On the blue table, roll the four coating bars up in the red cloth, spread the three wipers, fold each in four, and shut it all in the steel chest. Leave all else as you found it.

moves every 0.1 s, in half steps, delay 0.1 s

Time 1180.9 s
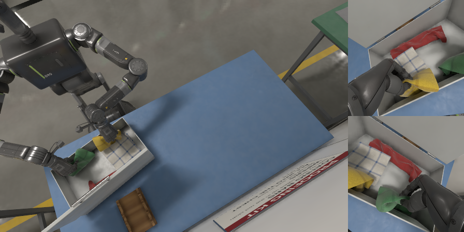C567 R355764294493593535561532428000t515533625i526546624m507547626r490543556l478542551e267711313 L395763328466593513439468572000t515464624i526453625m503452625r490457556l478458551e444711403

R519518482506500505500 L517518480506500505500
R517518480506500505500 L517518480506500505500
R517520480506500505500 L517518480505500507500
R517518480506500505500 L519520482506500505500
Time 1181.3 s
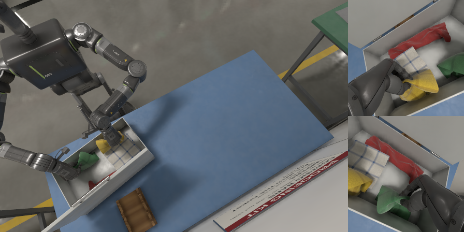C567 R358768289489591540560538429000t515533625i526546624m507547626r490543556l478542551e275713313 L399768323463591518441462571000t515464624i526453625m503453625r490457556l478458551e442712401

R517518483506500505500 L517520483506500505500
R516518482505500504500 L517518483505500504500
R514516483502500504500 L514516483505500504500
R514516483502500504500 L513516485505498504500
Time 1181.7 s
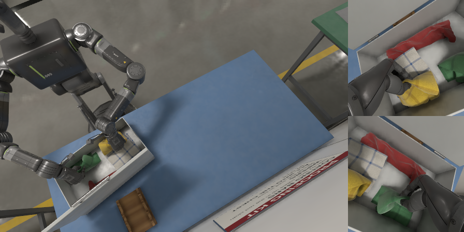C567 R362773285486589544558543431000t515533625i526546624m507547626r490543556l478542551e283714313 L402772319459589522442457569000t515464624i526453625m503453625r490457556l478458551e440714398

R515516486505500504500 L513516485
R513516485505500504500 L513516485503500503500
R513516485505500504500 L515516486505500504500
R513516485503500503500 L515516486505500504500
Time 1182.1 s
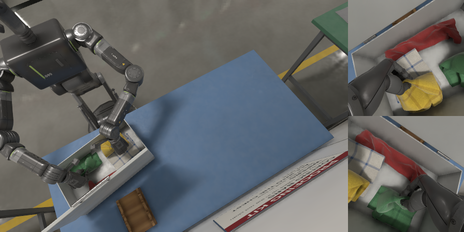C567 R365776282483587547557547433000t515533625i526546624m507547626r490543556l478542551e291714314 L405776316457587524443453567000t515464624i526453625m503453625r490457556l478458551e437715396

R513514488503502503500 L512516486503500503500
R507508492 L507508492502500501500e491498487
Le497494492
hold
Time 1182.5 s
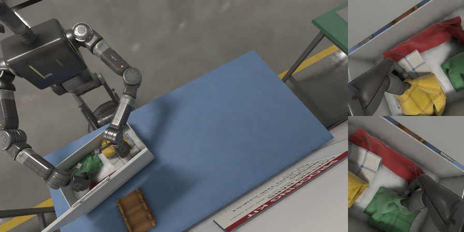C567 R367779279482585549556550433000t515533625i526546624m507547626r490543556l478542551e297714316 L407778313455585526444450566000t515464624i526453625m503453625r490457556l478458551e436715394

hold
L500498503500500500500
hold
hold
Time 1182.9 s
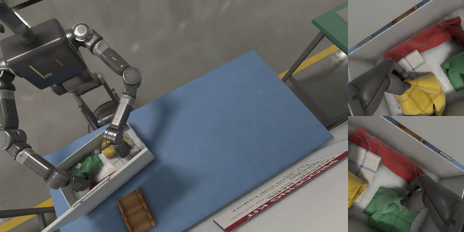C567 R367779279482586549556549433000t515533625i526546624m507547626r490543556l478542551e297714316 L407778313455585526444450566000t515464624i526453625m503453625r490457556l478458551e436715394

L499498502
R498490506 L496492505498500499500
R491480513497498497500 L491482511495500496500
R487470518494500495500 L487472515494500495500
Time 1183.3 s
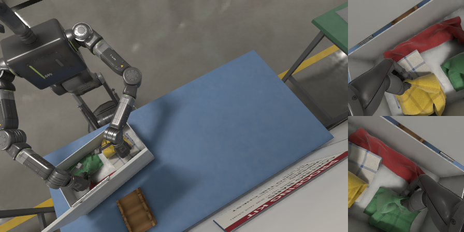C567 R367778280483586548556549433000t515533625i526546624m507547626r490543556l478542551e294714315 L407777314456586525444452567000t515464624i526453625m503453625r490457556l478458551e437714395

R483468520492500493500 L484470518492500493500
R484470518492500493500 L484470518492500493500
R486470517492500493500e460488492 L486472519492500493500
R486470517492500493500 L487472518494500495500
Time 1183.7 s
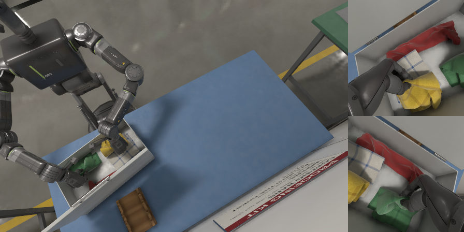C567 R364772283487589543558542431000t515533625i526546624m507547626r490543556l478542551e284713313 L404772317460589520441458569000t515464624i526453625m503453625r490457556l478458551e440712398

R486468517492500493500 L487472518494500495500
R487468518492500493500 L486468517492500493500
R487466518492500493500 L486466517492500493500
R488464516494500495500 L487464515492500493500
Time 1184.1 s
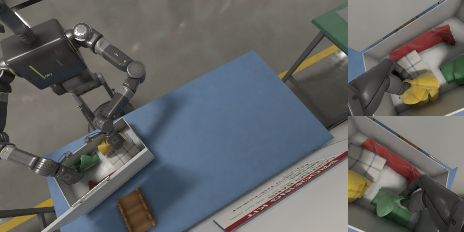C567 R361766286491592538560535428000t515533625i526546624m507547626r490543556l478542551e276711312 L401766320464592516440464571000t515464624i526453625m503453625r490457556l478458551e442710400

R490460512494500495500 L491462513494500495500
R491456511494500495500 L492458512494500495500
R492454512492500493500 L494454510492500493500e509476502
R494452510492500493500 L494452510492500493500e509474502
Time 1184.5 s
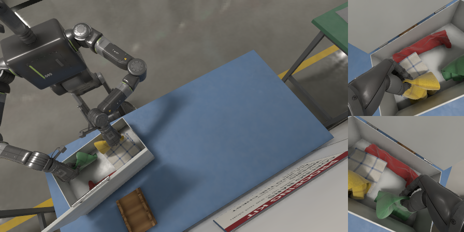C567 R359758288495594533561529427000t515533625i526546624m507547626r490543556l478542551e270708312 L400758322468594511438471573000t515464624i526453625m503453625r490457556l478458551e444707401

R494452510492498493500 L492452512492500493500e507478504
R492450509494500495500 L491450511492502493500e506480502
R492450509494500495500 L492450509492500493500e504476498
R494448510494500495500 L492448509494500495500
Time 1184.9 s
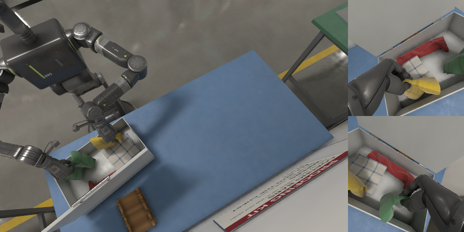C567 R358748290499596528563523425000t515533625i526546624m507547626r490543556l478542551e266705312 L398748324473596506437478575000t515464624i526453625m503453625r490457556l478458551e446702402

R492446512494500495500 L494446510495500496500
R494442510494500495500 L494442510495500496500
R494440510494500495500 L494440510494500495500
R494440510494500495500 L492440509494500495500
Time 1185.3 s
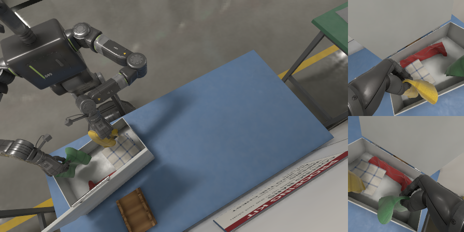C567 R357737291503597524563517424000t515533625i526546624m507547626r490543556l478542551e263701312 L397737325476597502436483575000t515464624i526453625m503453625r490457556l478458551e446697401

R492438509495500496500e491472498 L492440509494500495500
R492442512495500496500e487474500 L490444512495502496500
R490448515494500495500e486478501 L490448515495502496500
R485460521 L486458519495500496500
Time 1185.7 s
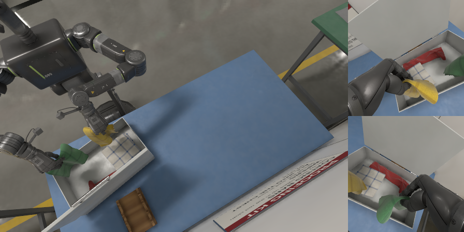C567 R355726293506598520564512424000t515533625i526546624m507547626r490543556l478542551e260696312 L396726327479598498436488576000t515464624i526453625m503453625r490457556l478458551e446691401

R479472527 L479472527498500499500
R475484532 L474484533
R471492536502498501500 L471492536502500501500
R469496539503498503500 L470496538
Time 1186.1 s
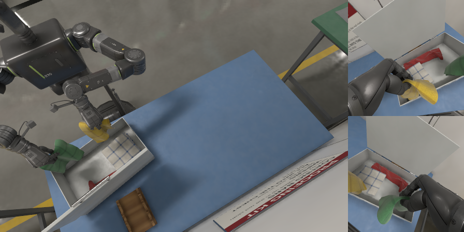C567 R350722299506598519564511424000t515533625i526546624m507547626r490543556l478542551e256695313 L391722333480598497436489576000t515464624i526453625m503453625r490457556l478458551e446690400

R469498539 L467498538502500501500
R469498539502500501500 L469498539503500503500e498494496
R469498539 L469498539
R470500538503500503500 L472500539e498490496
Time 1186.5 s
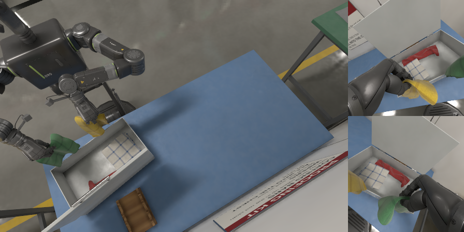C567 R344722306505598520564512424000t515533625i526546624m507547626r490543556l478542551e249695315 L384722340479598499436487576000t515464624i526453625m503453625r490457556l478458551e445689399

R476504534 L474504533502500501500e495480496
R481512528 L479512527e497480497
R487520521503500503500 L486522519503500503500e498496499
R492528512 L492528512503500503500
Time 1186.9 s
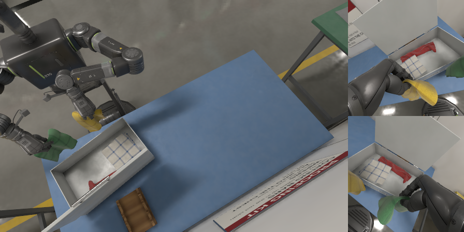C567 R339725312504597522564514424000t515533625i526546624m507547626r490543556l478542551e245696317 L380725346478598500436486576000t515464624i526453625m503453625r490457556l478458551e445686399

R498534506503500503500 L498536506503500503500
R499538504 L499538504503500503500
R500538503503500503500 L500540506
R499538504 L500538506502500501500
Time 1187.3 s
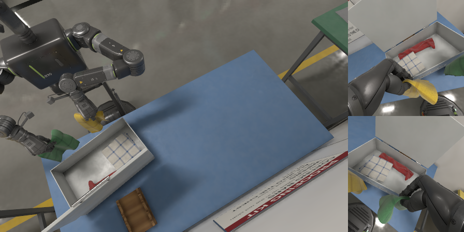C567 R339733312503597524563517425000t515533625i526546624m507547626r490543556l478542551e244699318 L379733346476597502437483575000t515464624i526453625m503453625r490457556l478458551e445691399

R499538504502500501500 L499538504502500501500
R499538504502500501500e495506503 L499538504502500504500
R499538504503500503500e497510503 L500538503
R500538503e500512503 L502540504503500503500
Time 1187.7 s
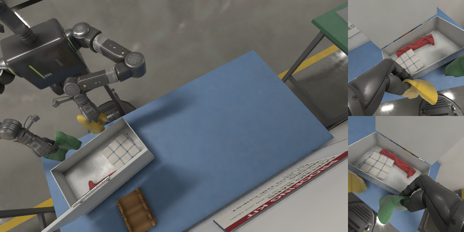C567 R339741313501597526563519425000t515533625i526546624m507547626r490543556l478542551e244701318 L379741347475597503437481575000t515464624i526453625m503453625r490457556l478458551e446696400

R500540503502500501500 L500538503
R499532504502500501500 L500530503502500501500
L499514504
hold
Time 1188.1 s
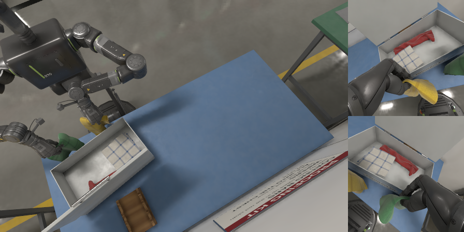C567 R338747313501596527563521425000t515533625i526546624m507547626r490543556l478542551e243704319 L379747347474596505437479575000t515464624i526453625m503453625r490457556l478458551e446700401

hold
hold
hold
hold
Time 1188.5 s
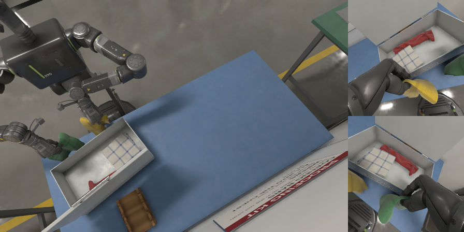C567 R338747313501596527563521425000t515533625i526546624m507547626r490543556l478542551e243704319 L379747347474596504437479575000t515464624i526453625m503453625r490457556l478458551e446700401

hold
R500498503
hold
hold
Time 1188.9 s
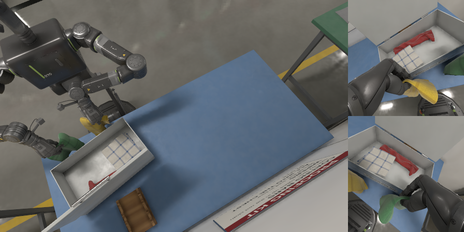C567 R338747313501596527563521425000t515533625i526546624m507547626r490543556l478542551e243704319 L379747347474596504437479575000t515464624i526453625m503453625r490457556l478458551e446700401

hold
hold
hold
hold
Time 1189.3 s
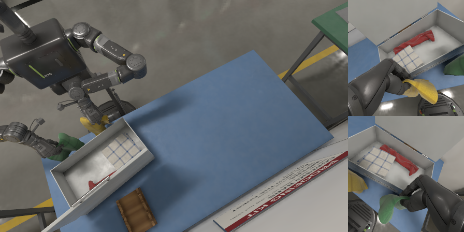C567 R338747313501596527563521425000t515533625i526546624m507547626r490543556l478542551e243704319 L379747347474596504437479575000t515464624i526453625m503453625r490457556l478458551e446700401

hold
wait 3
R507506495503500503500 L507508495503500503500
R513514488506500505500 L513516488506500505500
R517520483508500507500 L517520483508500507500
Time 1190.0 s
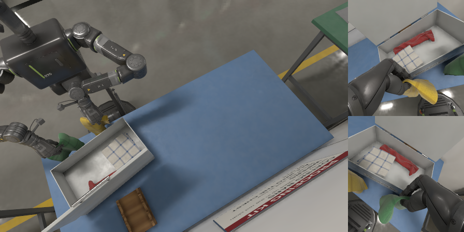C567 R339748312500596528563522426000t515533625i526546624m507547626r490543556l478542551e245704318 L379748346473596506437478575000t515464624i526453625m503453625r490457556l478458551e446701402

R517520483506500508500 L517520483508500507500
R516520485506500508500 L517520483508500507500
R516516485506500505500 L516518485508498507500
R516514485506500505500 L516514485506498505500
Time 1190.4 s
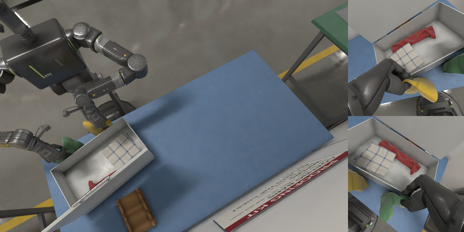C567 R342753309494594533562530427000t515533625i526546624m507547626r490543556l478542551e251706316 L383753342468594511439470573000t515464624i526453625m503453625r490457556l478458551e446703403

R516512485506500505500 L516512485506500505500
R517510483506500505500 L517510483505500507500e500496500
R516510482506500505500 L517510483505500507500e500498500
R516510482506500505500 L517508483506500505500
